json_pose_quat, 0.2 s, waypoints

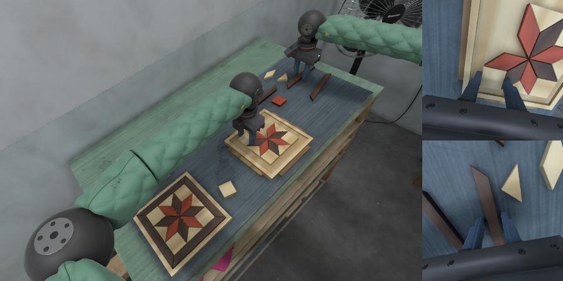R 736 -708 39, 0 0 -100, 100 -7 0, 33. L 689 -302 52, -1 0 -100, -100 6 1, 40. Camera 381 62 668, 50 -35 -79, -70 -70 -13
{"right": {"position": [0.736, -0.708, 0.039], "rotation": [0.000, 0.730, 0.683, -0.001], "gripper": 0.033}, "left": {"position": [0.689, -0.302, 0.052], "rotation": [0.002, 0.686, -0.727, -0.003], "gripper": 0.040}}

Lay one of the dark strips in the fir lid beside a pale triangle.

{"right": {"rotation": [0.002, 0.730, 0.683, 0.004], "gripper": 0.011}, "left": {"position": [0.688, -0.302, 0.052], "rotation": [-0.001, 0.684, -0.729, -0.001], "gripper": 0.048}}
